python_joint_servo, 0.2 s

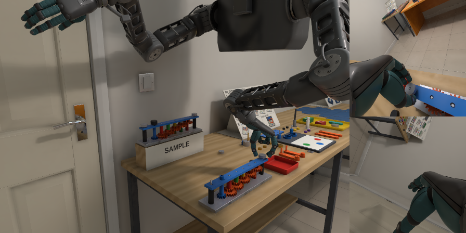R joints 63 11 -46 79 0 -80 -29, 745 -135 534, 53 -72 -44, 75 64 -15, 96, tips 15 -12 123, 21 106 124, 4 106 125, -13 107 122. L joints 44 28 -110 115 64 -96 -124, 122 128 97, 0 -1 -100, 73 -69 1, 33, tips 15 -23 124, 23 -71 125, 7 -72 125, -10 -40 66. Torso joints 634. Base. Camera 923 579 451, -62 -75 -23, -77 64 -2
right.servo_j([1.102, 0.186, -0.796, 1.385, -0.004, -1.389, -0.512])
right.gripper.move(0.096)
right.move_thumb(0.015, -0.012, 0.123)
right.move_index(0.021, 0.106, 0.124)
right.move_middle(0.004, 0.106, 0.125)
right.move_ring(-0.013, 0.107, 0.122)
left.servo_j([0.766, 0.494, -1.926, 2.001, 1.120, -1.674, -2.161])
left.gripper.move(0.033)
left.move_thumb(0.015, -0.023, 0.124)
left.move_index(0.023, -0.071, 0.125)
left.move_middle(0.007, -0.072, 0.125)
left.move_ring(-0.010, -0.040, 0.066)
torso.move(0.634)
base.move(0.000, 0.000, 0.000)

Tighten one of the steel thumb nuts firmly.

right.servo_j([1.102, 0.185, -0.796, 1.384, -0.005, -1.390, -0.512])
left.servo_j([0.680, 0.655, -1.770, 2.023, 1.201, -1.489, -1.920])
left.gripper.move(0.034)
left.move_middle(0.007, -0.071, 0.125)
